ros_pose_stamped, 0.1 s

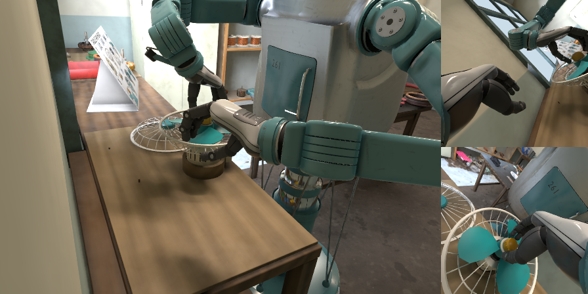R 375 -5 161, -1 1 -100, -98 -22 1, 42, tips 15 18 125, 21 75 125, 4 75 125. L 490 213 206, 35 -60 -72, -36 62 -70, 28, tips 15 -25 125, 21 -68 125, 4 -69 125. Base. Camera 684 630 440, -44 -77 -46, -89 46 6
right_pose: {position: {x: 0.3746, y: -0.0055, z: 0.1613}, orientation: {x: -0.780, y: 0.626, z: 0.008, w: 0.001}}
right_gripper: {position: 0.0416}
right_thumb: {thumb_x: 0.0150, thumb_y: 0.0183, thumb_z: 0.1246}
right_index: {index_x: 0.0213, index_y: 0.0750, index_z: 0.1253}
right_middle: {middle_x: 0.0042, middle_y: 0.0749, middle_z: 0.1250}
left_pose: {position: {x: 0.4903, y: 0.2131, z: 0.2058}, orientation: {x: -0.240, y: 0.895, z: -0.362, w: 0.097}}
left_gripper: {position: 0.0282}
left_thumb: {thumb_x: 0.0152, thumb_y: -0.0252, thumb_z: 0.1246}
left_index: {index_x: 0.0211, index_y: -0.0684, index_z: 0.1251}
left_middle: {middle_x: 0.0041, middle_y: -0.0685, middle_z: 0.1250}
base: {forward: 0.0000, left: 0.0000, turn_left: 0.000}

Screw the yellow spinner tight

right_pose: {position: {x: 0.3772, y: -0.0053, z: 0.1608}, orientation: {x: -0.911, y: 0.412, z: -0.001, w: 0.001}}
right_gripper: {position: 0.0417}
right_thumb: {thumb_x: 0.0153, thumb_y: 0.0182, thumb_z: 0.1243}
right_index: {index_x: 0.0212, index_y: 0.0749, index_z: 0.1246}
right_middle: {middle_x: 0.0043, middle_y: 0.0747, middle_z: 0.1250}
left_pose: {position: {x: 0.4903, y: 0.2132, z: 0.2058}, orientation: {x: -0.240, y: 0.895, z: -0.362, w: 0.097}}
left_gripper: {position: 0.0284}
left_thumb: {thumb_x: 0.0154, thumb_y: -0.0254, thumb_z: 0.1246}
left_index: {index_x: 0.0211, index_y: -0.0682, index_z: 0.1251}
left_middle: {middle_x: 0.0042, middle_y: -0.0683, middle_z: 0.1250}
base: {forward: -0.0001, left: -0.0002, turn_left: 0.000}
